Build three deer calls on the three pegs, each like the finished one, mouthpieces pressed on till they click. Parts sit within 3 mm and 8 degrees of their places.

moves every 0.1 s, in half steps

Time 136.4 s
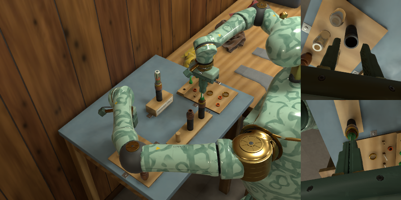C543 R536732502498600500424498564000e596673545 L460752462500600500534500594037e477690392

L500544500
R500500500 L500548500
L500538500
L503520500
L503506500
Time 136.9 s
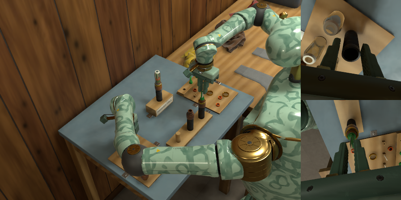C543 R536732502498600500424499564012e596673545 L460762462500600500534500594037e478696393

hold
L500498500500500500463
hold
hold
hold
R503496500 L503496500
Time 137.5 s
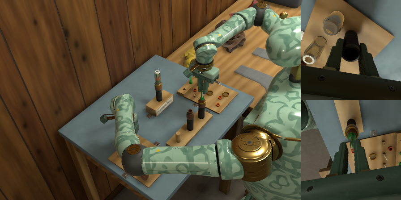C543 R536732502498600500424499564012e596673545 L460762462500600500534500594027e478696393

R503482502 L510480500500502500500
R508472509500500500515 L520462503500504500500
R527486530 L550446507500510500500
R544512551 L578440513501516498500
R550542560 L594444515498520499500
